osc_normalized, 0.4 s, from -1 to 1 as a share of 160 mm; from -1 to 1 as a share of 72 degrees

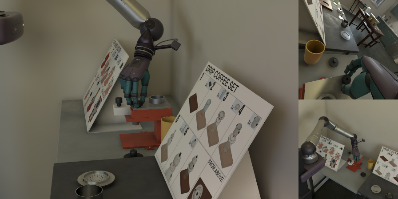R 538 -147 110, 1 1 -100, -57 -82 -2, 30, tips 15 24 125, 24 70 126, 6 69 125, -10 41 60, -22 40 55. Base. Camera 475 -1520 509, 7 96 -28, 100 -7 -1

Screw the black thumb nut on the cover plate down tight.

[-0.002, 0.001, -0.004, -0.001, -0.001, 0.657, 0.37, 0.000, 0.000, 0.000, 0.000, 0.000, 0.000, 0.000, 0.000, 0.000, 0.000, -0.002, 0.013, -0.003, 0.000, 0.008, 0.000, 0.000, 0.000]
